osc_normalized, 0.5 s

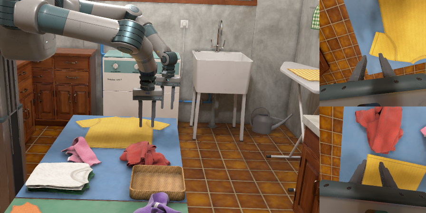R 555 -29 903, 0 -1 -100, -100 -7 0, 42. L 655 289 891, 0 0 -100, -99 11 0, 40. Base. Camera 598 -1600 1476, 1 95 -30, 100 0 3

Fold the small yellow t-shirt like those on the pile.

[0.011, 0.027, -0.344, -0.008, 0.014, -0.028, 0.39, -0.012, 0.028, -0.306, -0.004, 0.004, 0.079, 0.37, 0.000, 0.000, 0.000]
